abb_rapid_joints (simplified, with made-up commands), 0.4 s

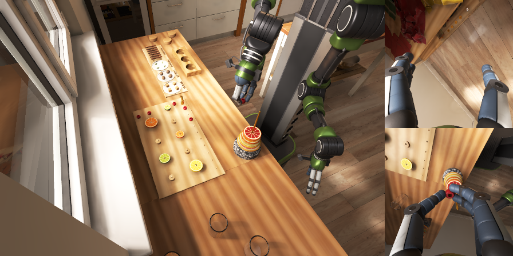R joints -43 47 101 -16 -109 -161, 522 166 1112, -2 6 -100, -97 -26 0, 8, tips 0 -14 145, 12 9 147, -12 13 146. L joints 48 -14 115 -10 -112 -15, 289 478 717, 31 34 -89, -76 -47 -45, 126, tips 0 75 145, 12 -74 147, -12 -74 147. Torso joints 555. Base. Camera 959 524 1640, -33 -52 -79, -84 54 0
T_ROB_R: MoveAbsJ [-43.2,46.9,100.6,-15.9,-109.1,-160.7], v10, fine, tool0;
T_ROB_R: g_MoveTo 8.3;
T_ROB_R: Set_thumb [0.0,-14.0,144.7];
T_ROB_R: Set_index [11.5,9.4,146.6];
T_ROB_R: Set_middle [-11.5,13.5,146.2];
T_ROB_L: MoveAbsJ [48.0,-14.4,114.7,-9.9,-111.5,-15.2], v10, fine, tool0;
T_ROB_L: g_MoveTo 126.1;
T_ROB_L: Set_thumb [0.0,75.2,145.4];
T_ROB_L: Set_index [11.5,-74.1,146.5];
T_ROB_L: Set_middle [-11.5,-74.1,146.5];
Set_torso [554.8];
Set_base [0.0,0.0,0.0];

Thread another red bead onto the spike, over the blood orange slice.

T_ROB_R: MoveAbsJ [-49.2,49.7,97.2,-15.0,-108.0,-160.9], v200, fine, tool0;
T_ROB_R: g_MoveTo 0.0;
T_ROB_R: Set_thumb [0.0,-10.0,143.5];
T_ROB_R: Set_index [11.5,5.8,145.3];
T_ROB_R: Set_middle [-11.5,9.2,145.0];
T_ROB_L: MoveAbsJ [47.9,-14.4,114.7,-9.9,-111.5,-15.1], v10, fine, tool0;
